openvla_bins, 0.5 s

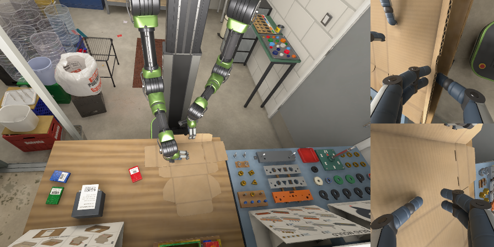R -13 207 1092, 56 29 78, 82 -33 -47, 30, tips 0 -25 146, 12 23 147, -12 23 147. L 35 82 1166, -2 84 54, -25 -53 81, 8, tips 0 13 145, 12 -11 146, -12 -13 147. Base. Camera 1853, 12 -55 -82

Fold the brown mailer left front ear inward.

127 132 135 128 128 128 62 128 128 128 128 128 128 128 128 128 142 106 123 95 154 172 59 128 132 129 128 123 129 128 124 128 128 128 128
